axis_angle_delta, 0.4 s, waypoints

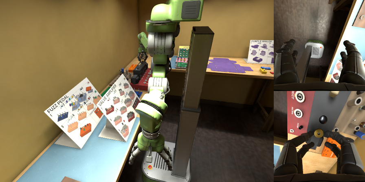R 391 -599 189, 1 -3 -100, 94 33 0, 32, tips 18 -24 146, 18 24 146, -18 23 146, -18 -23 147. L 45 573 204, 0 0 -100, 99 12 0, 126, tips 18 74 147, 18 -74 147, -18 -74 147, -18 74 147. Base. Camera -24 904 722, 27 -81 -51, -96 -29 -4

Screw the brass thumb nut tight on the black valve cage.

right position: 1.1 1.2 0.0; rotation: 0.00 0.00 1.00 53.1; gripper: 3.3; thumb: 0.0 0.0 0.0; index: 0.0 0.1 0.0; middle: 0.0 0.0 0.0; ring: 0.0 0.0 0.0
left position: 0.0 0.0 0.0
